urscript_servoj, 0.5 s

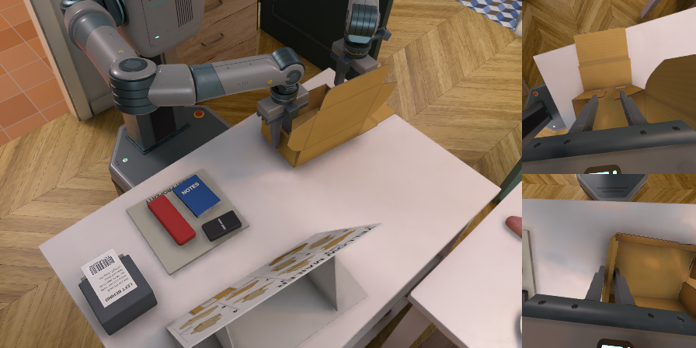R joints 102 18 -100 89 102 -84 78, 632 -37 49, 0 0 -100, 16 99 0, 21. L joints 107 31 -103 87 104 -87 -46, 669 184 88, 1 0 -100, 99 -16 1, 52. Torso joints 555. Base. Camera 1186 -677 1021, -42 43 -80, 69 72 3
servoj([1.7876, 0.3125, -1.7398, 1.5456, 1.7794, -1.4714, 1.3664]) # right
rq_move(213) # right
servoj([1.8690, 0.5488, -1.7903, 1.5135, 1.8191, -1.5150, -0.8005]) # left
rq_move(152) # left
set_torso([0.555])
set_base([0.000, 0.000, 0.0000])

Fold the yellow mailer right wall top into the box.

servoj([1.7892, 0.3150, -1.7386, 1.5423, 1.7816, -1.4755, 1.3607]) # right
rq_move(255) # right
servoj([1.8528, 0.5470, -1.7995, 1.5128, 1.8122, -1.5057, -0.7995]) # left
rq_move(146) # left
set_base([0.000, 0.000, -0.0002])
